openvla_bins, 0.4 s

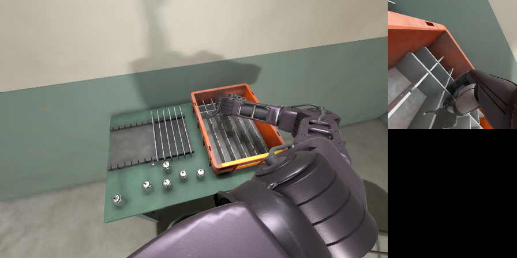R 132 -96 788, 17 40 90, -19 -88 43, 14, tips 13 26 105, 20 53 105, 5 53 106, -8 34 55, -18 33 49. Base. Head -33 56. Camera 659, 0 -56 -83

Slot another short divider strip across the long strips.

128 105 94 128 128 128 46 128 128 128 128 128 128 128 128 128 128 128 128 128 128 128 128 128 128 128 128
